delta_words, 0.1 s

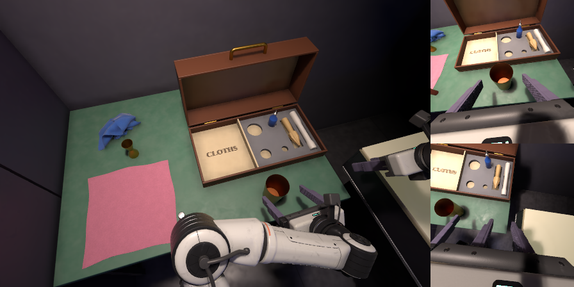R 430 563 277, -10 93 36, 96 0 27, 50. L 207 645 215, -21 70 68, 96 0 29, 113. Base. Camera 1584, 0 85 53, 100 1 0

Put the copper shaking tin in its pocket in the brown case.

L left 1 down 7 away 5
